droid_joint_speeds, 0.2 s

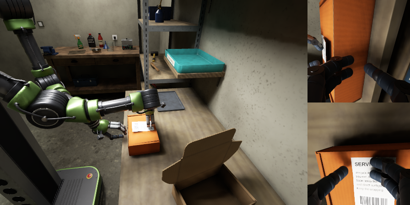R joints -10 33 60 51 -84 94, 656 -10 95, 5 20 -98, 6 -98 -20, 35, tips 0 -26 145, 12 27 147, -12 25 147. L joints -44 1 92 -13 -80 47, 507 -41 42, 85 4 -53, -53 -2 -85, 17, tips 0 17 146, 12 -16 147, -12 -16 146. Torso joints 736. Base. Camera 594 -601 599, 12 83 -55, 99 -13 1

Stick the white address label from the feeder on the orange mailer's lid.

[-0.01, -0.03, 0.10, -0.01, -0.03, 0.06, 0.62, 0.000, 0.000, 0.000, 0.000, 0.000, 0.000, 0.000, 0.000, 0.000, 0.04, 0.05, -0.05, 0.01, 0.02, -0.04, 0.87, 0.000, 0.000, 0.000, 0.000, 0.000, 0.000, 0.000, 0.000, 0.000, 0.000, 0.000, 0.000, 0.00]
